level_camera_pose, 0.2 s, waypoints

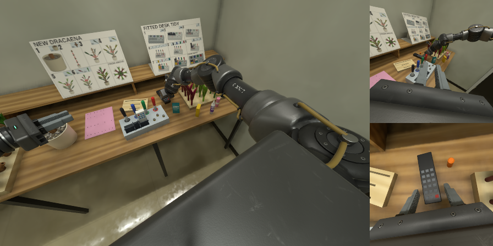R -131 613 717, -31 82 48, 84 0 54, 62. L -395 332 287, 60 21 77, 79 0 -61, 19. Base. Head -32 52. Camera 658, 0 79 62, 100 0 0
R467653429469582548584500554062 L401583322560521577579500439019 B500500500 E500500

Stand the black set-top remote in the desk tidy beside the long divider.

R467653429469582548585500553062 L401583322560522577579500439019
